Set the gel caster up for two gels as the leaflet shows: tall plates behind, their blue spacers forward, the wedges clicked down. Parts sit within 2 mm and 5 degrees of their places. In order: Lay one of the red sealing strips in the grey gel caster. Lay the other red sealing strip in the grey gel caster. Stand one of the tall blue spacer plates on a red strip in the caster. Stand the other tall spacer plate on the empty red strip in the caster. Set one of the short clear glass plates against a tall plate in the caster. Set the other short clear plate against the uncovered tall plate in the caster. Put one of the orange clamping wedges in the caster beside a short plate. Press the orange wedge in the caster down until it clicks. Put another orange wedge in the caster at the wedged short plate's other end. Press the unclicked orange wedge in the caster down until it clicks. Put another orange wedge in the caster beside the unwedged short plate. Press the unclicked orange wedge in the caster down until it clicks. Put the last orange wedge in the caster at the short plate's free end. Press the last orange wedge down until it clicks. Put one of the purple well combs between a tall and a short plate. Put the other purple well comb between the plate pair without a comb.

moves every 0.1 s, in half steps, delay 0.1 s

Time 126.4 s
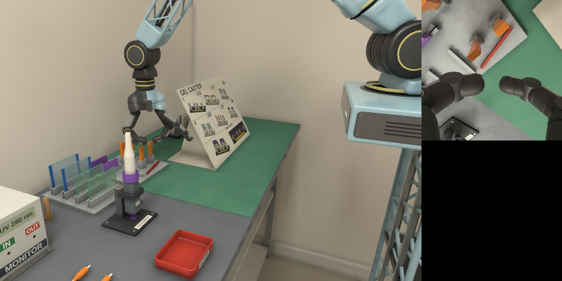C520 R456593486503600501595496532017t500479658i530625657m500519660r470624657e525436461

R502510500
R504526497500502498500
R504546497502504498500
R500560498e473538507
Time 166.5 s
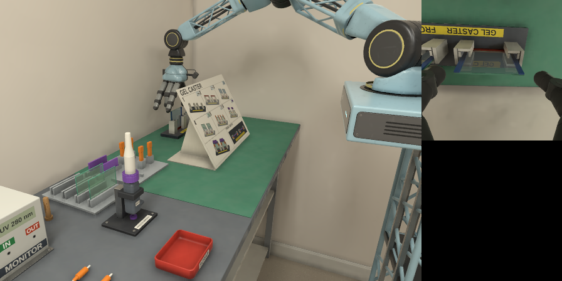C520 R466585590499600497461497408118t500426676i530621660m500568678r470621660e565467554

R467476406500500498500t500503500r500501499e481468471
R462500393t500503500i500501499e470476469
R460502391t500502500e467476465
R462504391e465480464
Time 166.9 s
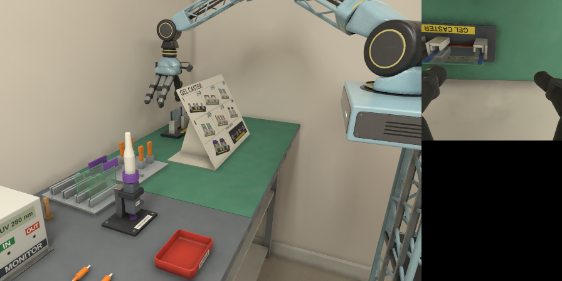C520 R459578570499600497461497408116t500429676i530624657m500568678r470623658e560457546

R462506393500502500500r500502498e465484464
R464508393e463486462
R464504391e460488460
R466504390500500500500e462488460
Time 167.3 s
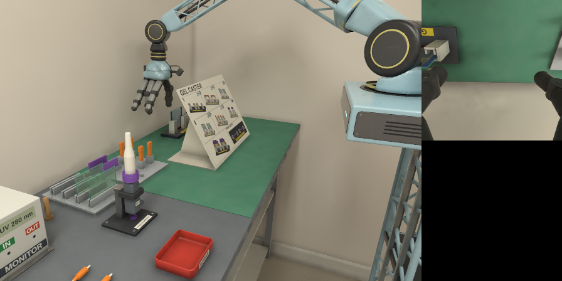C520 R452579551499600498460498408115t500429676i530624657m500568678r470623659e554455540

R466506390e462490458
R468506392e462490456
R472506389500500500500e462492456
R474504389e463492454
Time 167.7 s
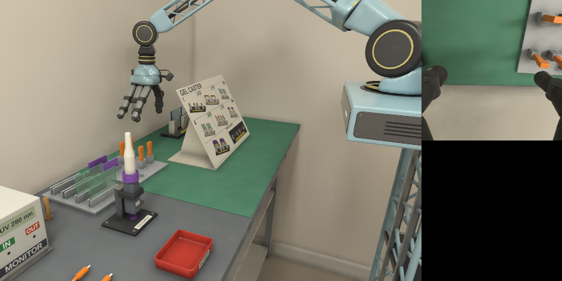C520 R445580527499600498460498408115t500429676i530624657m500568678r470623659e544452529

R476506389500500500500e463494454
R478506388e463494452
R480506388500502500500e462496450
R482506387e464496448
